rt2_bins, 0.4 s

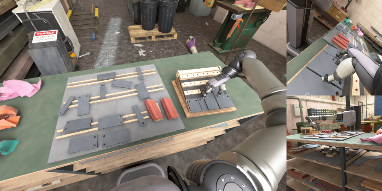R 362 -436 901, -25 3 -97, 10 100 0, 46, tips 13 0 104, 13 79 105, 5 37 62, -8 34 55. Base. Head -14 53. Camera 123 -21 1346, 59 -15 -80, -25 -97 0

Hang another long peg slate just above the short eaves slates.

0 119 177 138 129 121 178 111 128 128 128 128 128 128 128 128 128 128 128 128 128 128 128 128 128
